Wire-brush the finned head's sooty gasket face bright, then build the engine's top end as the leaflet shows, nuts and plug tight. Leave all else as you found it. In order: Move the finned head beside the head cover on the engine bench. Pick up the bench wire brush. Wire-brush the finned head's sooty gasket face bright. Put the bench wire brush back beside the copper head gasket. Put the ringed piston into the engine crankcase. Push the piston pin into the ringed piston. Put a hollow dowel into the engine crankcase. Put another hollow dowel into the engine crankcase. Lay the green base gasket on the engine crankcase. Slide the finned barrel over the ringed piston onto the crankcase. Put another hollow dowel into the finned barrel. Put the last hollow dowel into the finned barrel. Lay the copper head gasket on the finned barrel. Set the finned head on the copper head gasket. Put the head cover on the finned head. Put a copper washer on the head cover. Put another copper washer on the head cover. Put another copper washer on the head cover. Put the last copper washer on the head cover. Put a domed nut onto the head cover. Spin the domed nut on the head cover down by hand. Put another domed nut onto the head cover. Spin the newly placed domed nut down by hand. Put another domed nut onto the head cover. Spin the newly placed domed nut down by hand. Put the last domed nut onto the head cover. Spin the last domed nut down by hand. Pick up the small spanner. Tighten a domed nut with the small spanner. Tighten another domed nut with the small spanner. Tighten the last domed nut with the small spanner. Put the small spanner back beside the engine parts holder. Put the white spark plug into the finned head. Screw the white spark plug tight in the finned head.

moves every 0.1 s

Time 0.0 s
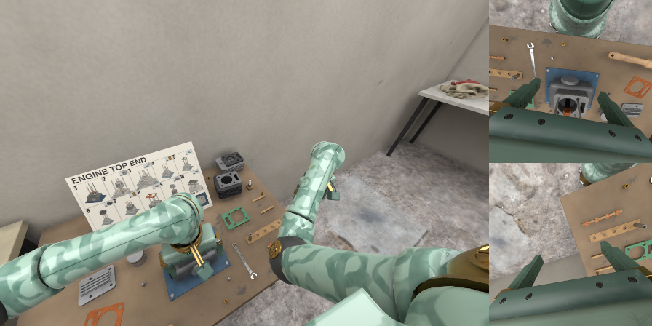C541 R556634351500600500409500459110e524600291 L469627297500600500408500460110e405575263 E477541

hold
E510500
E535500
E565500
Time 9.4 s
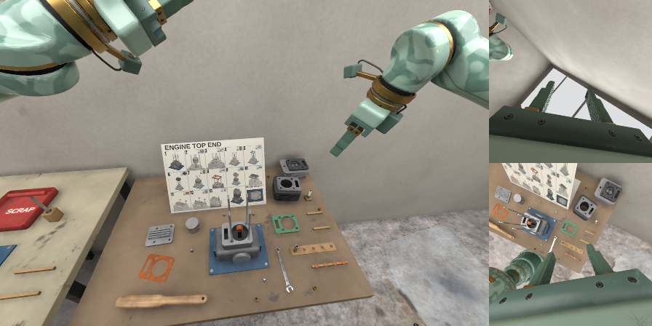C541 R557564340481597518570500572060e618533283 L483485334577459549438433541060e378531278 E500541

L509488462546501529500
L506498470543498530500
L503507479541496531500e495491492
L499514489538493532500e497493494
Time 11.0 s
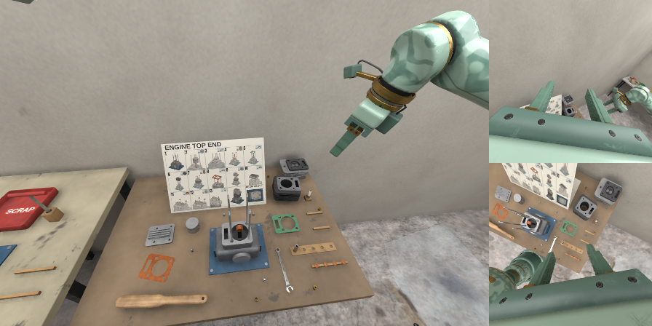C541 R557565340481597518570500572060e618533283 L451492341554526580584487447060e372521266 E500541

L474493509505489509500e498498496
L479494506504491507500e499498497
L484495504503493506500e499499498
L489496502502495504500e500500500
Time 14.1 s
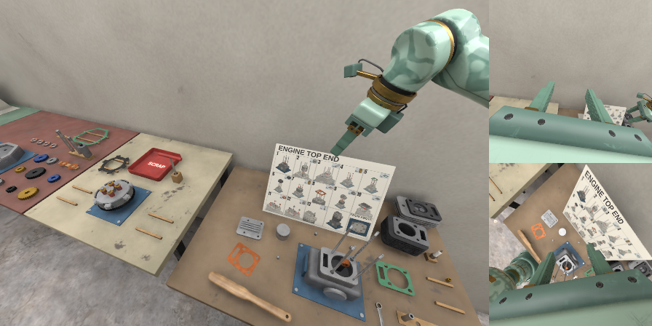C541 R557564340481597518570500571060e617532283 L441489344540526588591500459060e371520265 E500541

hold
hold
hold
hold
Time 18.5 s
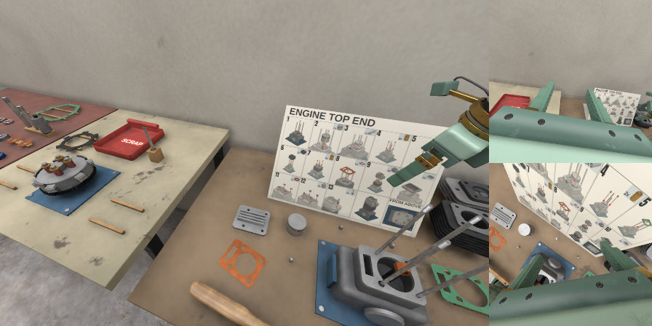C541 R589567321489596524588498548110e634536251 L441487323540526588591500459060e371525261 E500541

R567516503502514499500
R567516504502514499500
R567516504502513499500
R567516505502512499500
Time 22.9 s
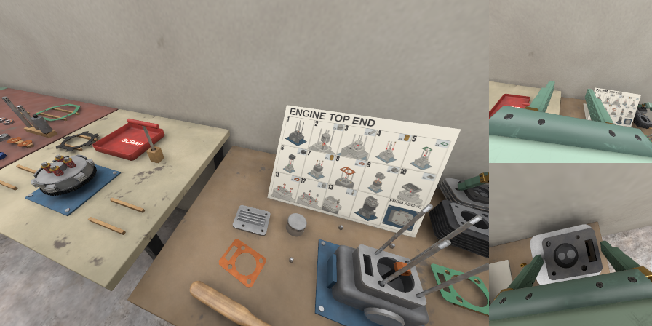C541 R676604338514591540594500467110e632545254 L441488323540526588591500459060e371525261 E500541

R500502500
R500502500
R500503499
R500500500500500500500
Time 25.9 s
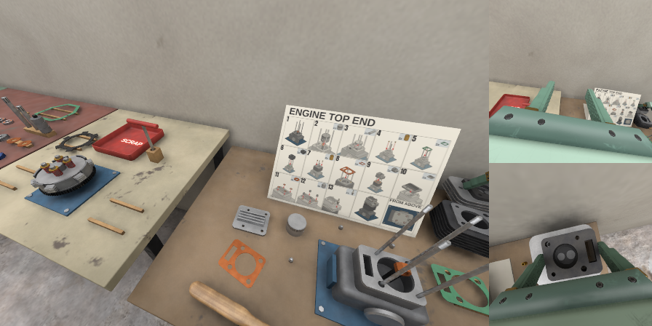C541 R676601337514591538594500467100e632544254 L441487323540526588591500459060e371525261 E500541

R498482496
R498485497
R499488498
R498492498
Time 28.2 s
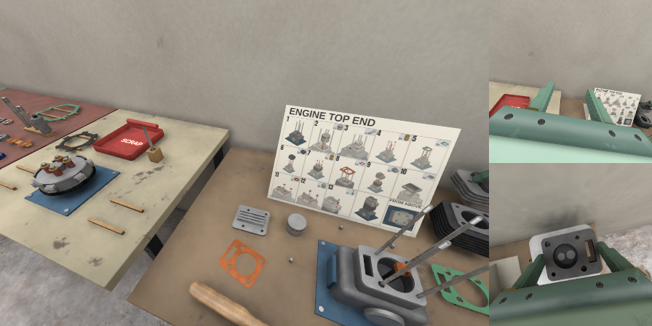C541 R675592336514591538594499467100e633542251 L441488323540526588591500459060e370525261 E500541

R494460490499496496500
R487449485497491492500
R480442481494487490500
R472439481493484489500
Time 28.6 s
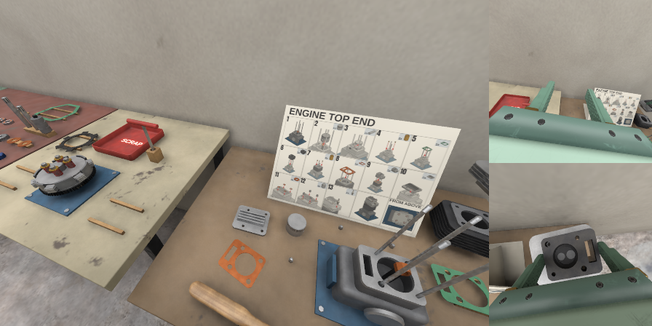C541 R670573330520592533597485482100e635537245 L441487323540526588591500459060e370525261 E500541

R467440485494482491500
R462443489494481493500
R457446494494481495500
R451449500496480498500
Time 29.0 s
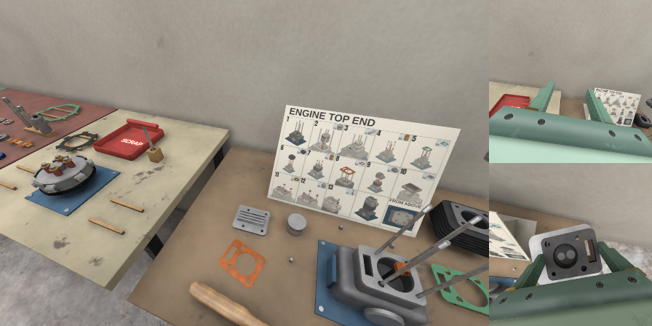C541 R654551326520594529596476511100e635532245 L441488323540526588591500459060e370525261 E500541

R447452505497480500500
R445456509498480502500e491480520 Le500500501
R443460513499480504500e488474521
R440463516500481505500e486471522
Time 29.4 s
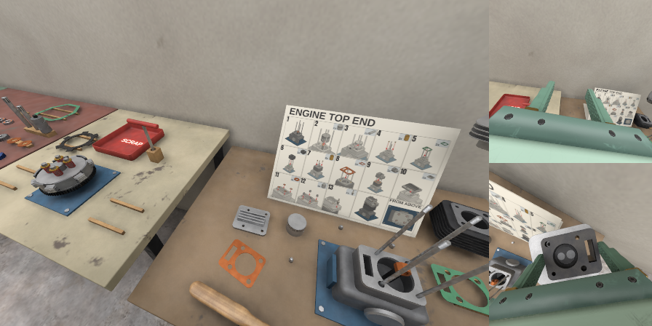C541 R631535331506595530590482539100e632524253 L441488323540526588591500459060e371526261 E500541

R439466517501482506500
R438471519502483506500
R437474521502484507500
R437479522502485507500
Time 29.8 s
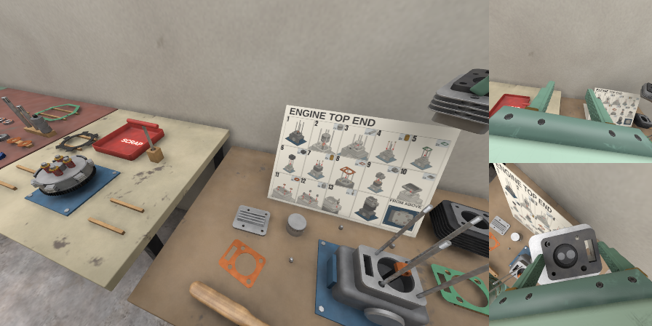C541 R606525339489594532580489559100e625516263 L441488323540526588591500459060e371525261 E500541

R435482523502486507500
R436487523502487506500
R436490523501489506500
R436495523501490506500
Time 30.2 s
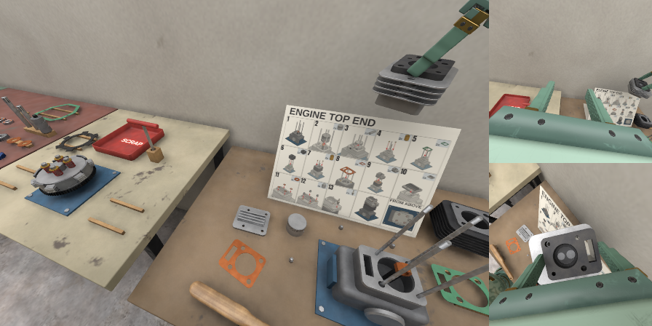C541 R580521350475592531570495571100e614514276 L441488323540526588591500459060e371525261 E500541

R438499523500492506500
R449503519499494504500
R462503513499496503500
R476500507
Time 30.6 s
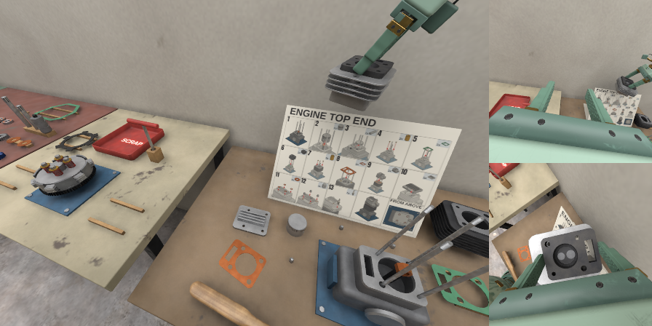C542 R560524357468591528564499577100e603514286 L441488323540526588591500459060e371525261 E500541

R487498502500499501500
R495497500
hold
hold
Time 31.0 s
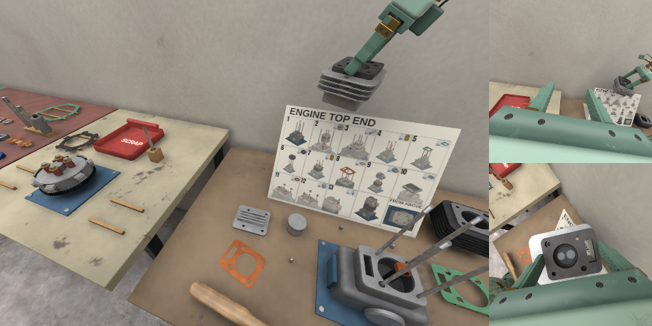C541 R558525358468591528564499577100e601514288 L441488323540526588591500459060e371525261 E500541

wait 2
R500495497500500501500
B500500504
B500501516
B500501533
B500502549
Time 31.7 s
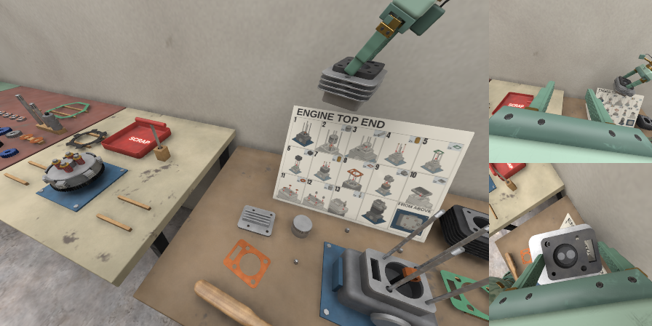C541 R558525358467590528564500577100e599514290 L441487323540526588591500459060e369525259 E500541

B501502561
B501502567
B500502568
B500502563
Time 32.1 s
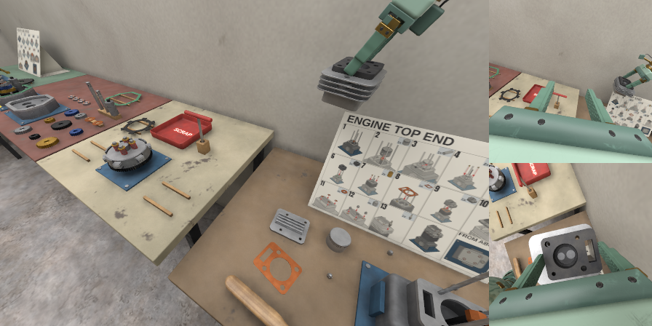C542 R558525358468591527564500577100e601514288 L441488323540526588591500459060e371525261 E500541

B500502554
B500502539
B501500523
hold
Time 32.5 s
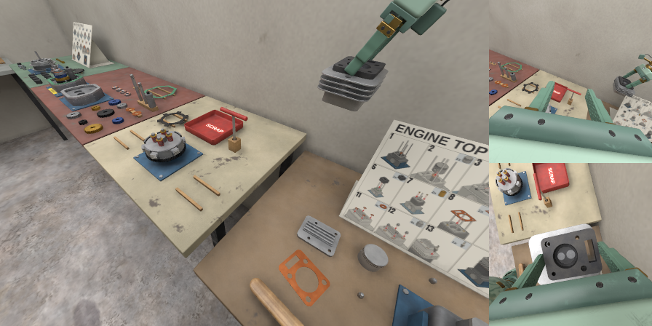C542 R558525357468591527564500577100e602514285 L441488322540526588591500459060e371525257 E500541

hold
hold
hold
hold
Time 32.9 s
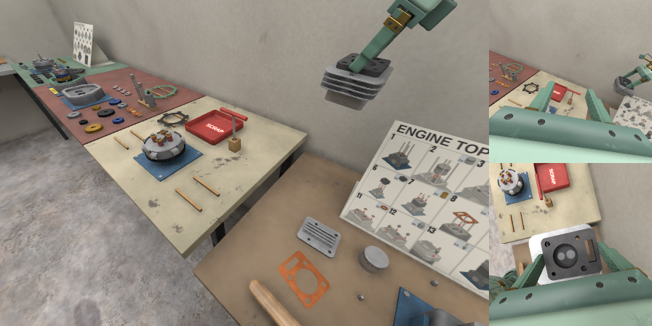C542 R558523355468590528564499577100e603514283 L441487319540526588591500459060e370524256 E500541

hold
hold
hold
hold
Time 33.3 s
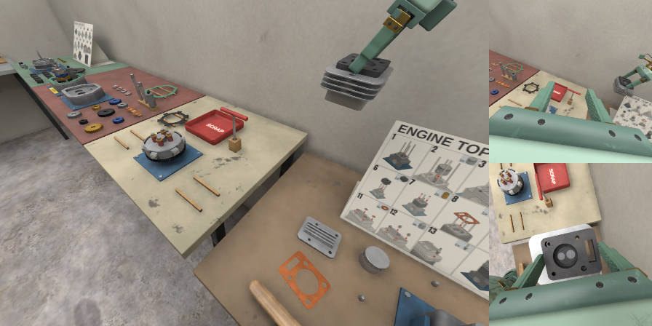C542 R558524355468591528564499577100e603514282 L441487319540526588591500459060e370524256 E500541

hold
R500493499507504497500
R499490502515509493500 L500500497
R498492504523513489500
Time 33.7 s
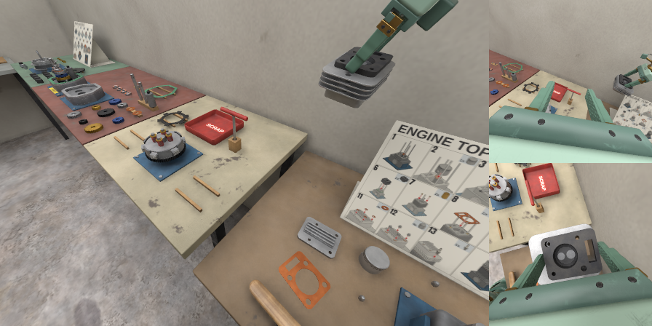C542 R558522356478587543570483570100e605514281 L441487319540526588591500459060e370524256 E500541

R498496505528516488500 L499500497
R498501506531515488500
R497504506531513488500e507515499
R496506504528510489500e504508499
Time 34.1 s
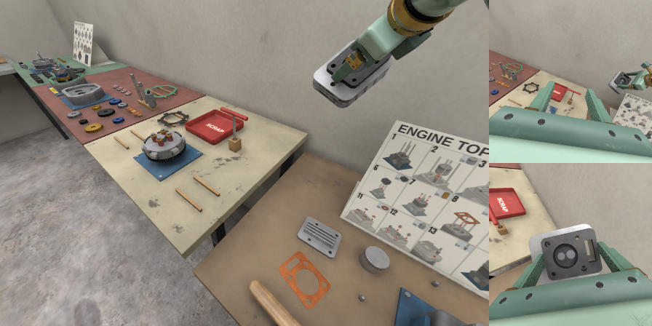C542 R557525360506561579575445537100e610519279 L441487319540526588591500459060e370524256 E500541

R496506502523507491500e502499498
R496505500517503493500e501490496
R496506499512502494500e495479495
R496506499509501495500e491470495
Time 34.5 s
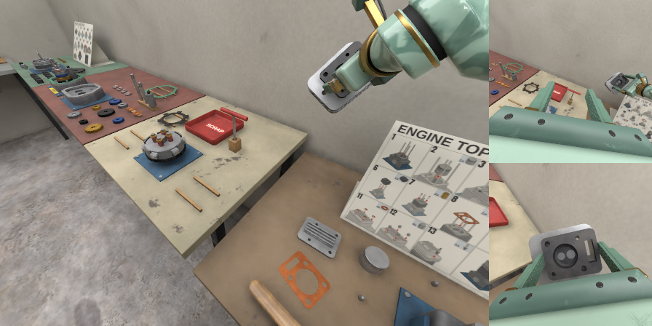C542 R556529362515541590571432519100e612514276 L441487319540526588591500459060e370524256 E500541

R498508499508501495500e486465495
R500510499507501494500e482465496
R501515498505500492500e478466498
R502530498497495490500e482484504
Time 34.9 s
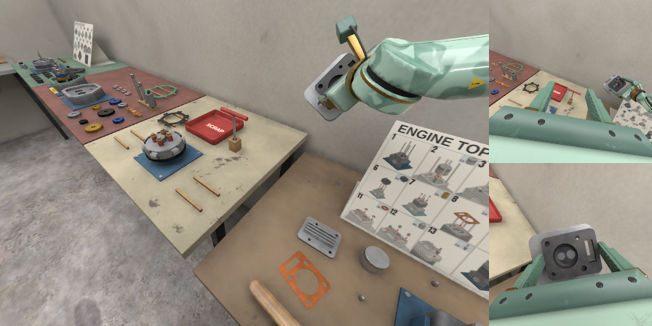C542 R555537362517534592565425516100e607499271 L441487319540526588591500459060e370524256 E500541

R502546499489491488500e493505510
R504558498480487490500e501520513
R505559496475485493500e506522510
R505551493476485499500e506521508
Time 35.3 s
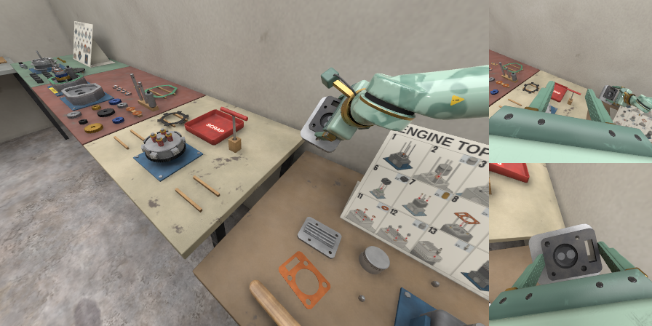C542 R556561361504562579549431552100e608502272 L441487319540526588591500459060e370524256 E500541

R504542491479487503500e506525509
R504535491482490506500e507528509
R504533491483492508500e503527511
R505532492483495510500
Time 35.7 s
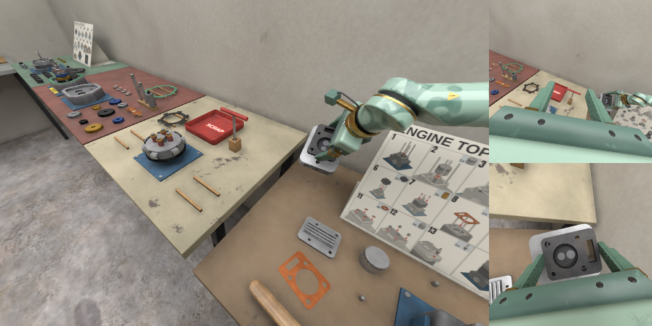C542 R557578358485581557546455577100e613512273 L441487319540526588591500459060e370524256 E500541

R505533491483498512500
R505531490484502513500
R505529490484505513500
R505525491486508511500
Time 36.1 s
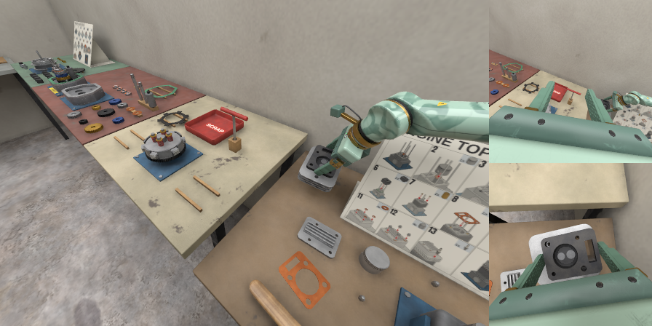C542 R559591356472588538553482583100e615521275 L441487319540526588591500459060e370524256 E500541

R503519492489508509500
R502512493492507506500
R502507494495506505500
R501503495497504503500
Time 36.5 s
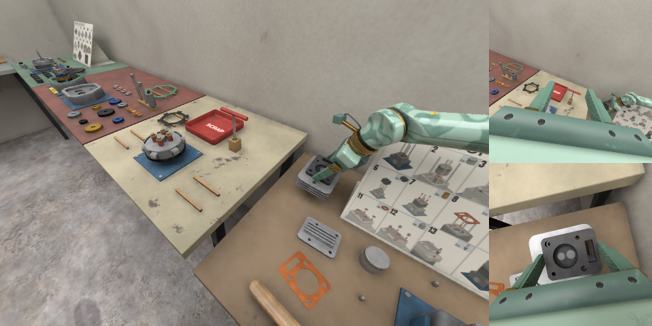C542 R560599354466590529563499577100e615526276 L441487319540526588591500459060e370524256 E500541

R501501495498502502500
R500498496499501501500
hold
R500496497
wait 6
R500497496
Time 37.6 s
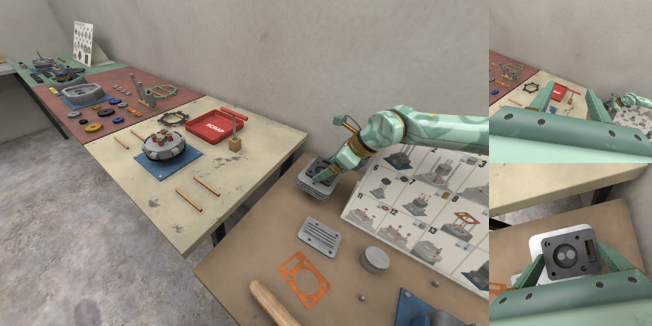C542 R560600353466590528564500577100e615526276 L441487319540526588591500459060e370524256 E500541

hold
hold
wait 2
Re491499509
hold
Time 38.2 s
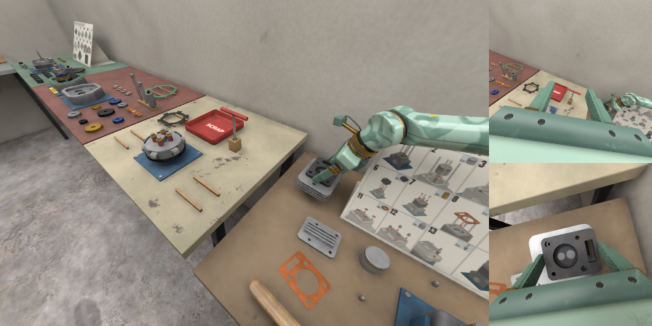C542 R560600353466590528564501577100e615526276 L441487319540526588591500459060e370524256 E500541

R500496497
hold
hold
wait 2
R500498496
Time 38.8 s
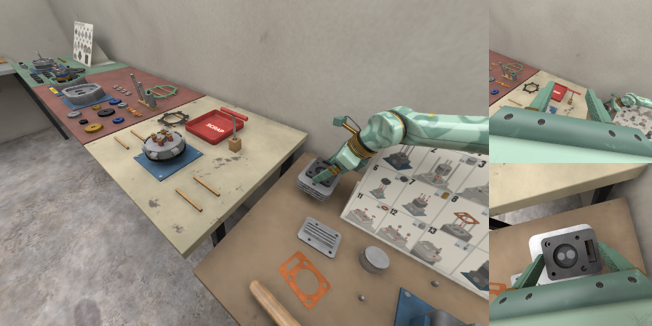C542 R560600353466590528564500577100e615525276 L441487319540526588591500459060e370524256 E500541

R500500497500501500500
R500501497
R500501497500500500500
R500501497
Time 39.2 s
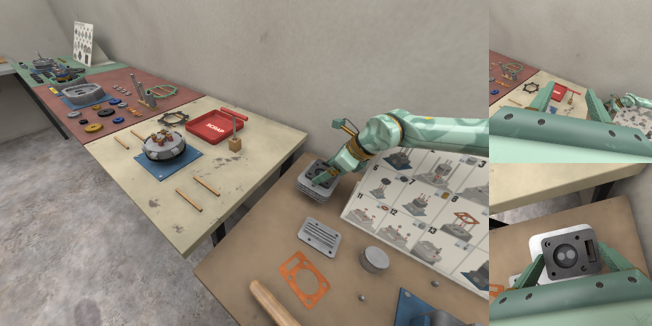C542 R560602353467590528565500576100e615526276 L441487319540526588591500459060e370524256 E500541

R500501497499500500500
R500501497
R500501497
R500501497500500500500
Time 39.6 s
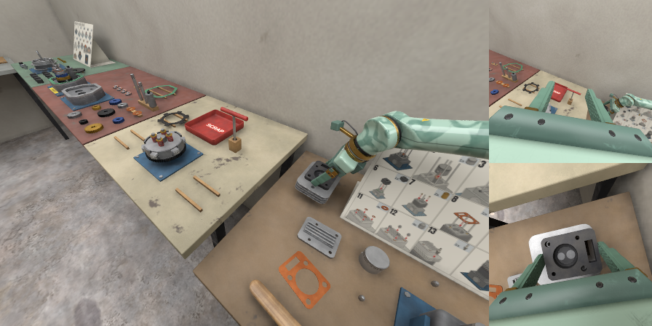C542 R560604353467591527565501576100e614527277 L441487319540526588591500459060e370524256 E500541

R500502497500500499500
R500496497500500500500 L500501498
hold
hold
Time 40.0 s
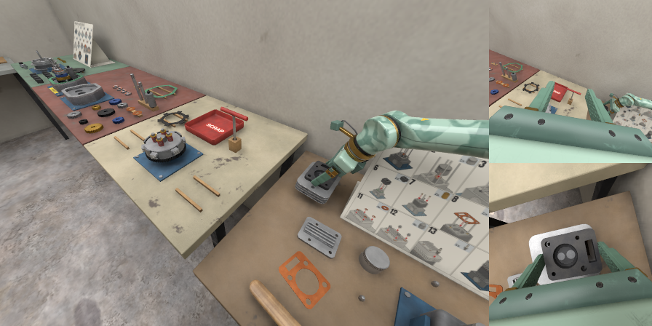C542 R560604353467591526565501576100e614527277 L441488319540526588591500459060e370525256 E500541

hold
hold
hold
R499499497501500499510
R499498497
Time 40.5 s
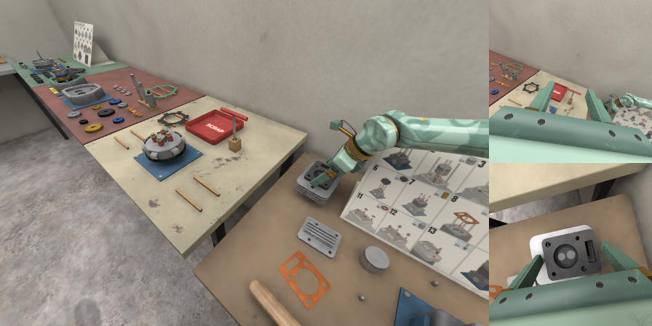C542 R560603354468591527565500576110e614526278 L441487319540526588591500459060e370525256 E500541

hold
R501500497
R501494498
R499485495499501499500
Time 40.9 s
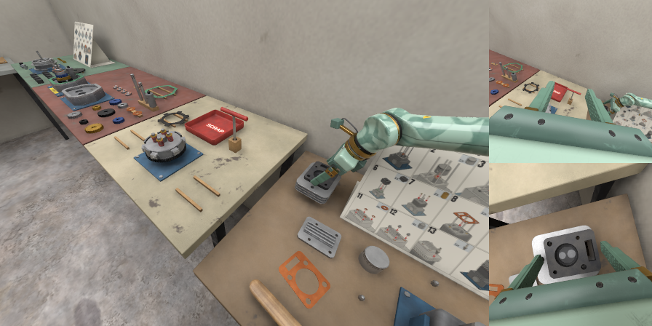C542 R560601353468591527565500576110e614526277 L441488320540526588591500459060e370525256 E500541

R493480483497501493500
R487480468494502486474
R479487454493503480500e476473513
R474496445493504478461e471477518
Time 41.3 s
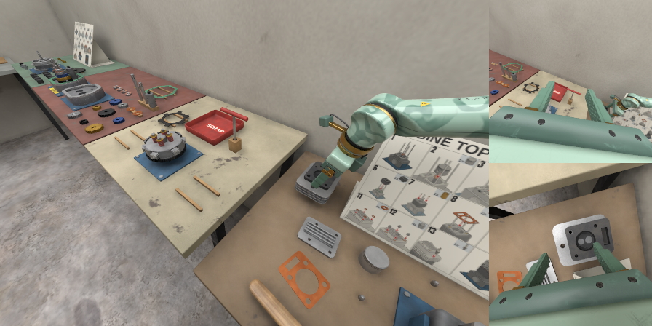C542 R554594340489597521566492574070e610515278 L441488320540526588591500459060e370525256 E500541

R471503442494504481500e466480519
R469506442496504484497
R466507443498503489500
R464508443500502493500
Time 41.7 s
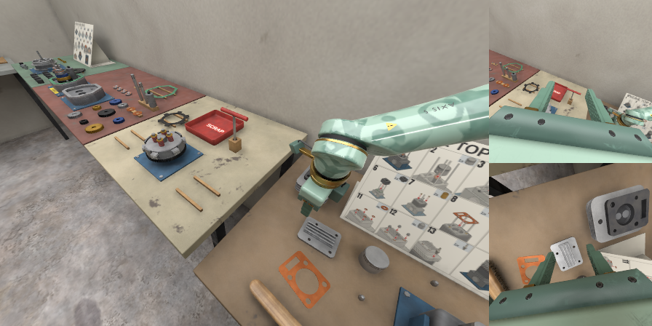C542 R541596317510598517567481571060e598506283 L441488320540526588591500459060e370525256 E500541

R464510444501502498500
R463511444501502501500
R463511443499502504500
R464511442496501505500
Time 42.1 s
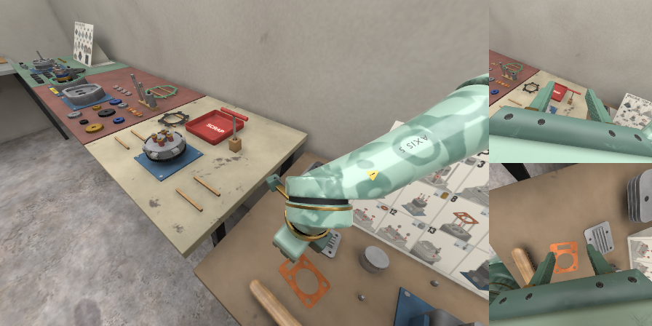C542 R528599297510598518569480569060e584507290 L441488320540526588591500459060e370525256 E500541

R469511447494501506500
R474510454493502506500e480518512
R480508461492502505500
R485507468492501504500
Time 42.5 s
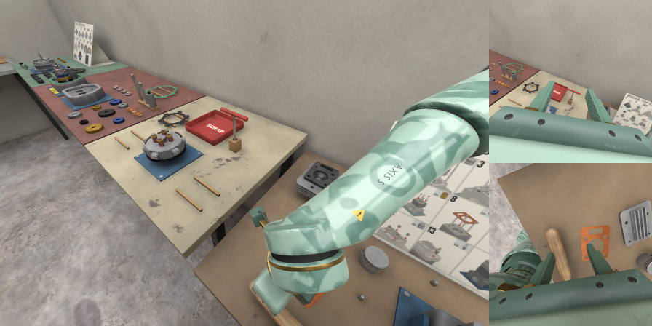C542 R516603276503600508572492569060e574513295 L441488320540526588591500459060e370525256 E500541

R489505476493500503500
R493504483495500503500
R496503488496500502500
R497502492
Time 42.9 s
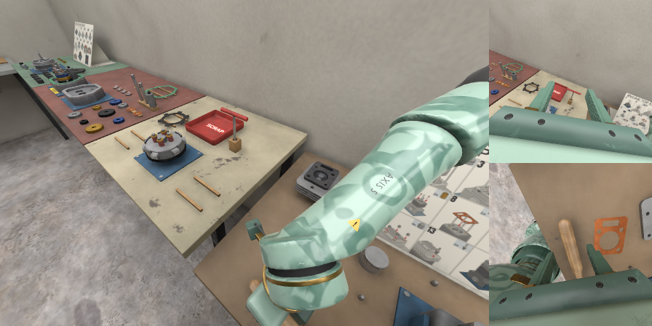C542 R514604270500600501572499569060e572517297 L441488320540526588591500459060e370525256 E500541

hold
R499501497
hold
hold
R500501498499501500500
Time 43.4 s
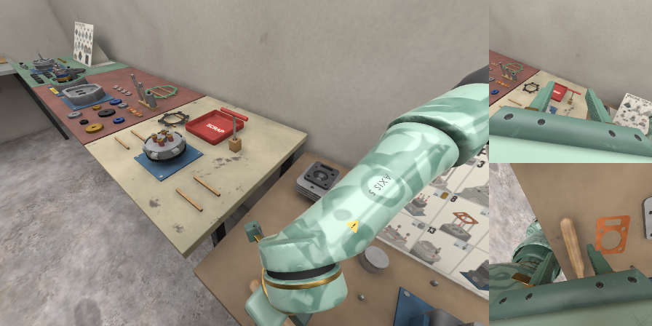C542 R513604270500600501572499569060e571518297 L441488320540526588591500459060e370525256 E500541

hold
R500501499500500500500
hold
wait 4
R500502499
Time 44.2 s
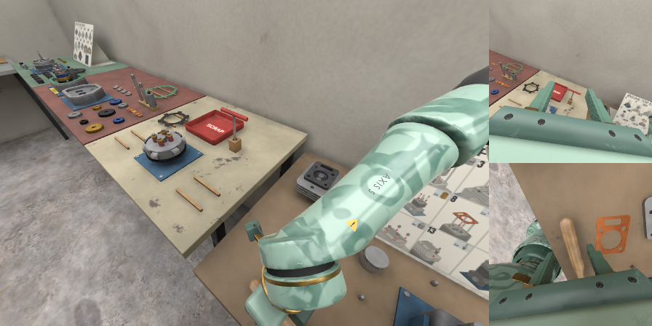C542 R513604270500600500573500569060e572518297 L441488320540526588591500459060e370525256 E500541

hold
hold
hold
R503506497500499500500
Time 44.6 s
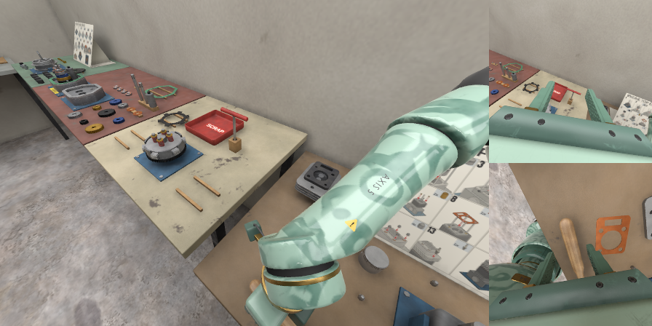C542 R514605270500600501573500569060e572518297 L441488320540526588591500459060e370525256 E500541

R506513496500498500500
R506519496
R505521497500499500500
R503518498
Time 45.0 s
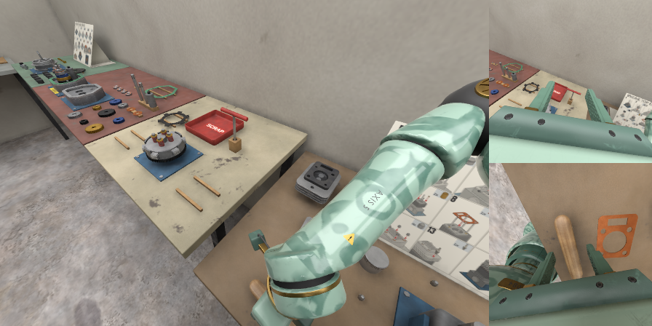C542 R516612269500600500571500570060e572523298 L441488320540526588591500459060e370525256 E500541

R501514498
R500509498
R500505499
R500502499
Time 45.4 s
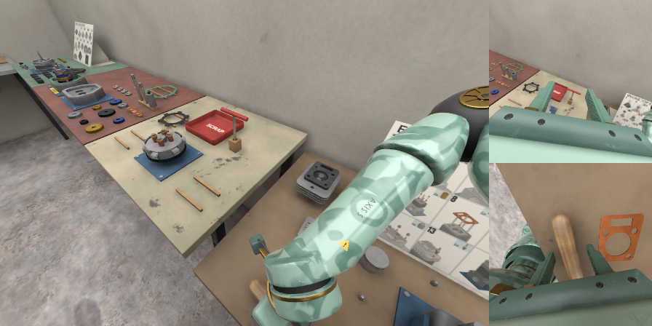C542 R516615269500600500571500570060e572526298 L441488320540526588591500459060e370525256 E500541

hold
R500501498500500500460
R499501498500500500460
R499501498500500500466
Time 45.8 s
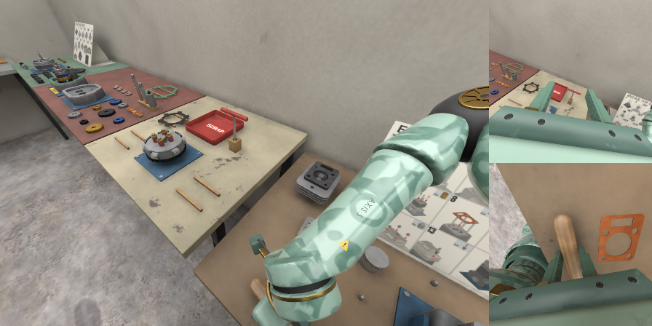C542 R516615269500600500571500570029e571526298 L441488320540526588591500459060e370525256 E500541

hold
hold
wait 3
R500494499
R501486500500501500500
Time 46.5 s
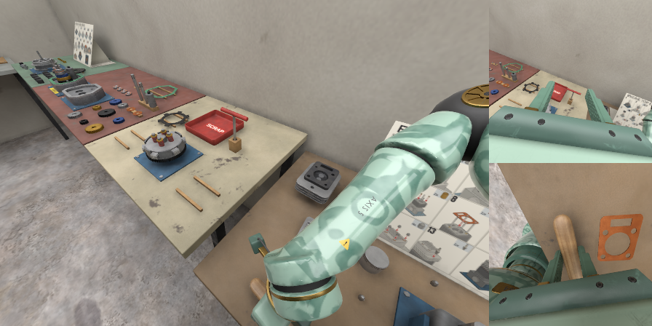C542 R516613269500600500571500570029e572525298 L441488320540526588591500459060e370525256 E500541

R504478509500505499500
R509474522499511499500
R515476539499519499500
R521480551500526499500e539490485
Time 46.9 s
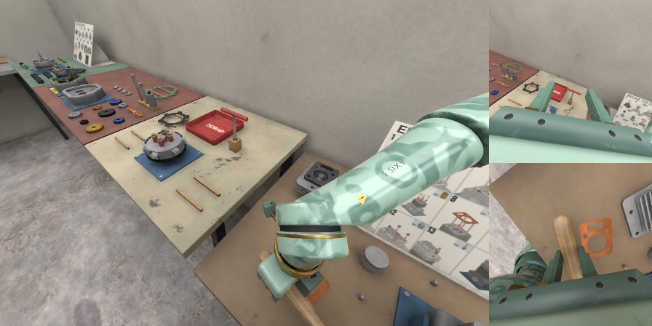C542 R519604279501600499581500559029e582518295 L441488320540526588591500459060e370525256 E500541

R525482557500529499500e536491484
R528481557501530499500
R531480555502530499500
R533481552502530499500
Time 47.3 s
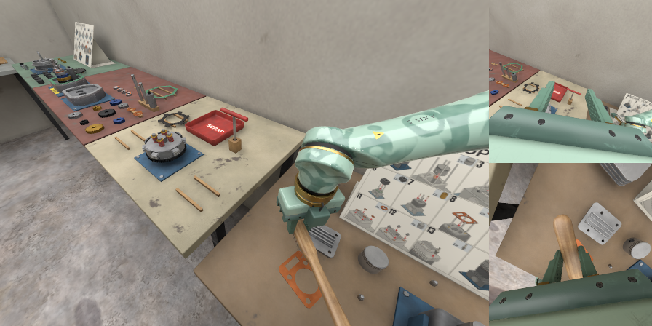C542 R530597303501600499598499519029e596514288 L441488320540526588591500459060e370525256 E500541

R535482553502529499500
R536484553502529500500
R536487553502530500500
R536491552502530500500
